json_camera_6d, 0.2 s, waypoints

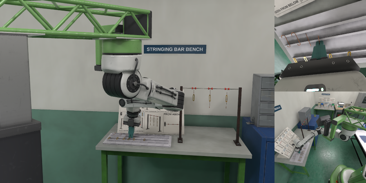R -37 261 1632, -8 96 26, 98 13 -18, 1. Base. Camera 1337, 0 -99 -14
{"arm": {"position": [-0.037, 0.261, 1.632], "rotation": [0.204, -0.237, 0.950, 0.976, 0.125, -0.179], "gripper": 0.001}, "base": [0.000, 0.000, 0.000]}

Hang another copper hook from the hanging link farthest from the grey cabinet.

{"arm": {"position": [-0.037, 0.260, 1.632], "rotation": [0.204, -0.236, 0.950, 0.976, 0.126, -0.179], "gripper": 0.000}, "base": [0.000, 0.000, 0.000]}
